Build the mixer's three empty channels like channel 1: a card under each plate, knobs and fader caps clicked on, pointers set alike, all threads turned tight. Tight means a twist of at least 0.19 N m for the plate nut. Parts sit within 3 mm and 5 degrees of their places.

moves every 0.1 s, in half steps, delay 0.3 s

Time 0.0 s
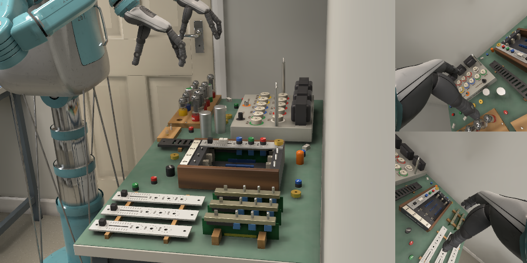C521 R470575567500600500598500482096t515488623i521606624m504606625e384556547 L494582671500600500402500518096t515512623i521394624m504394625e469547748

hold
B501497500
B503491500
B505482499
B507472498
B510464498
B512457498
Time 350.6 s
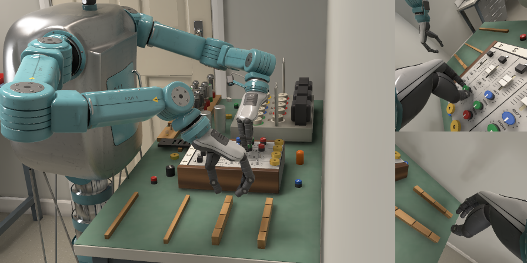C521 R508630499500600500597500477030t515524624i524569626m506569625e420572469 L523637574500600500530501595004t515468624i516442626m507456563e508595662

L498502496
L498506496
L499508498
L502510499e500496500
L502510499
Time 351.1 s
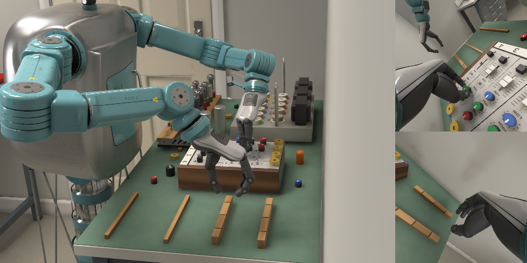C521 R508630499500600500597500477030t515524624i524569626m506569625e420572469 L523638574500600500530501595004t515468624i516442626m507456563e507595662

L500510500
L498512501
Lt503488496m500499500
hold
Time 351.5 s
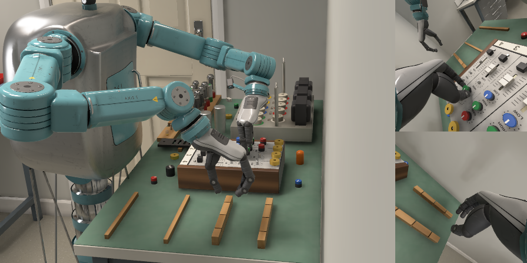C521 R508630499500600500597500477030t515524624i524569626m506569625e420572469 L523640574500600500530500595004t515468624i516442626m507456563e507595662

hold
Lt501494498i501506498
Lt499500500i500501500m500501500
Lt499501500i500499500
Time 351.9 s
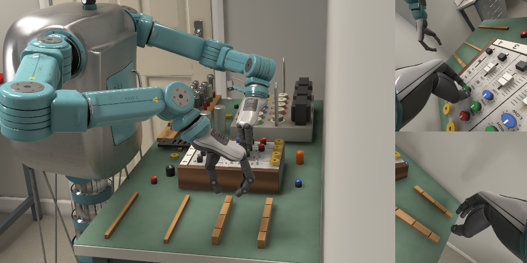C521 R508630499500600500597500477030t515524624i524569626m506569625e420572469 L523641574500600500530500595004t516468624i516442626m507455563e507596662

Lt500501500i500498500
Lt500502500i500498500
Lt500503500i500497500
Lt500504500i499495499m500501504
Lt500502500
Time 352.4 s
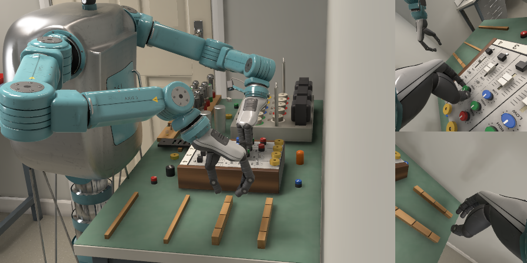C521 R508630499500600500597500477030t515524624i524569626m506569625e420572469 L523641574500600500530500595007t516470624i516439626m507456563e507596662

Li499497500m500502505
Lt500499500m499500506
hold
hold
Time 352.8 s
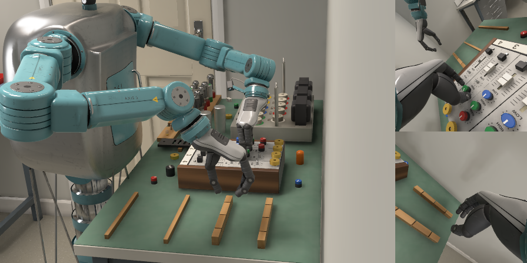C521 R508630499500600500597500477030t515524624i524569626m506569625e420572469 L523641574500600500530500595012t516473624i515435625m507457566e507596662

L500500500500462500500m500500502
L498498501500430500500m500500502
L496496502498446501500m500500502
L498498501498478501500m500499502
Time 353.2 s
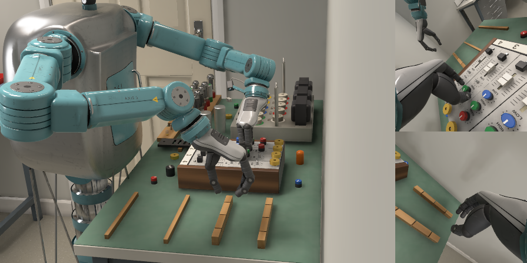C521 R508630499500600500597500477030t515524624i524569626m506569625e420572469 L523641574500600500527500596012t516472624i515434626m506457572e507596662

hold
hold
Lt499498500i500504500
Lt499495500i500506500
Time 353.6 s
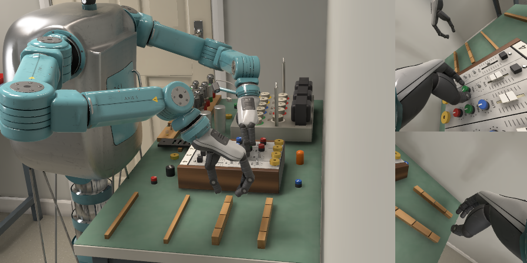C521 R508630499500600500597500477030t515524624i524569626m506569625e420572469 L523641574500600499495501600012t516472624i515434626m506457574e506597668

Li501507500
Lt500496500i501507500
Lt501500500i500503500
Lt501496499i501506498m500500499
Lt501491497i501509496m500500497
